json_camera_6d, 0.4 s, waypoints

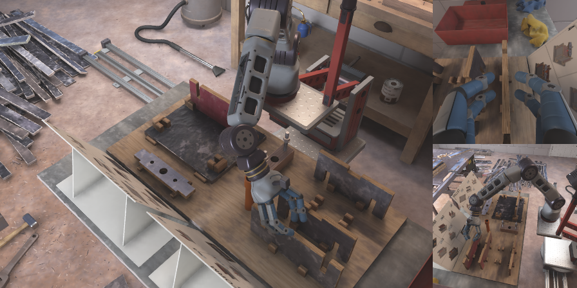R 188 199 1094, 54 83 16, -69 54 -48, 34, tips 18 -25 147, 18 25 147, -18 25 147, -18 -25 146. Camera 1984, -2 -69 -73
{"arm": {"position": [0.188, 0.199, 1.094], "rotation": [0.481, -0.145, -0.864, -0.692, 0.543, -0.476], "gripper": 0.034, "thumb": [0.018, -0.025, 0.147], "index": [0.018, 0.025, 0.147], "middle": [-0.018, 0.025, 0.147], "ring": [-0.018, -0.025, 0.146]}}

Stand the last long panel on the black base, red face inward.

{"arm": {"position": [0.200, 0.239, 1.124], "rotation": [0.482, -0.146, -0.864, -0.691, 0.543, -0.477], "gripper": 0.019, "thumb": [0.018, -0.017, 0.147], "index": [0.018, 0.018, 0.147], "middle": [-0.018, 0.018, 0.147], "ring": [-0.018, -0.019, 0.146]}}
